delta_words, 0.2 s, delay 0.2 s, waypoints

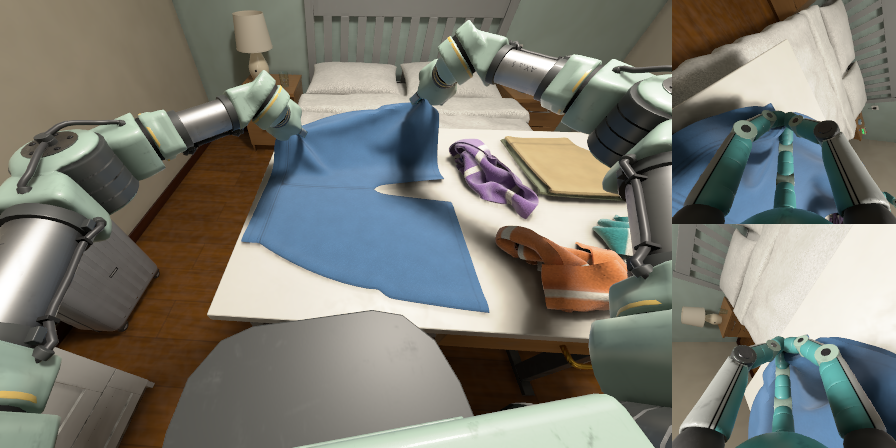R 239 273 705, 5 61 79, -3 79 -61, 0, tips 0 -5 148, 5 3 145, -11 4 148. L -118 329 644, 5 61 79, 4 -79 61, 0, tips 0 6 147, 6 -1 147, -11 -4 147. Base. Head -8 48. Camera 1259, 0 75 67, 100 0 0

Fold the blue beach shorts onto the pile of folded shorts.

R left 3 up 33 near 53 tipnear 2 open 40t500530478i470483472m537481468 L left 2 up 21 near 33 tipnear 3 cw 1 open 41t500470478i466517466m537518468 B500500500 E500500
